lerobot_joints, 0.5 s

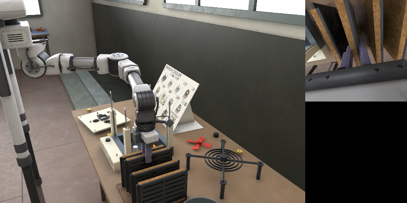R joints 20 89 95 81 90 85 -100, 538 -513 158, 0 0 -100, 0 -100 0, 17. Torso joints 690. Base. Camera 231 -1260 725, 38 84 -40, 91 -42 -2
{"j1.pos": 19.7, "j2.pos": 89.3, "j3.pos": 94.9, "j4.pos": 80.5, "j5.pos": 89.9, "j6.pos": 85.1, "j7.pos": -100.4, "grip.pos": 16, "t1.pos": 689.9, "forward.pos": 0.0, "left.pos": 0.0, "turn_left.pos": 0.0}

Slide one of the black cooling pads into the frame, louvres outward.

{"j1.pos": 18.5, "j2.pos": 95.5, "j3.pos": 88.4, "j4.pos": 80.4, "j5.pos": 85.0, "j6.pos": 92.6, "j7.pos": -99.2, "grip.pos": 8, "t1.pos": 689.9, "forward.pos": 0.1, "left.pos": 0.0, "turn_left.pos": 0.0}
